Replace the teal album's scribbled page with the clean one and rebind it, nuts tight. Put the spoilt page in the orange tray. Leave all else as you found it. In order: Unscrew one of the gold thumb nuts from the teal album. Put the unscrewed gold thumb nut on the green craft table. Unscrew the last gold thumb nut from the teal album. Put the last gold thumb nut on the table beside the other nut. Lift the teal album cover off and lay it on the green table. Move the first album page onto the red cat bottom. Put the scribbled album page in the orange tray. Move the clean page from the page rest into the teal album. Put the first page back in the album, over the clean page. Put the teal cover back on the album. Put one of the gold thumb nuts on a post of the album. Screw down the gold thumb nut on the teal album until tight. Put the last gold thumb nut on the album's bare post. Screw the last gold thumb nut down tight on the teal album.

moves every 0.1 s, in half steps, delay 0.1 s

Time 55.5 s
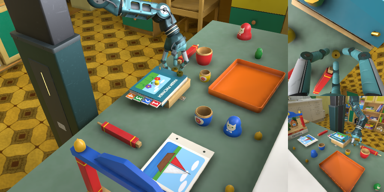C539 R522663498500600500421500562040t500472653i525514653m475514653e452576492

R500498500
R500492500500502500500
R501484498500504500500t500498500i501501500m499501500
R504472495500514500500
R507462490500524500500
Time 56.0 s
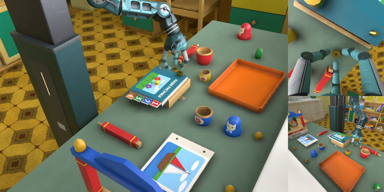C539 R522661498500600500422500563038t500473652i524514653m477514652e451576492

R512450484500540500500
R516444477500552500500
R518442471500560500500
R517446466500564500500
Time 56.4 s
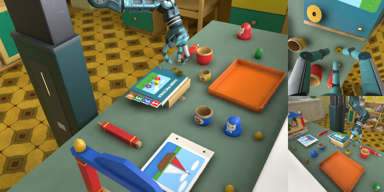C539 R524652495500600500441500581041t500471653i525514653m476514653e453576492

R511456459499566502500
R504466455499566502500
R499478451499566502500
R496486449499568502500
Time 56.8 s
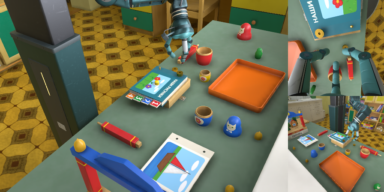C539 R527642486500600500490500599041t500471653i525514653m476514653e461574492

R492496447499566502500
R490504446500564500500
R490508451500556500500
R491510458499546502500
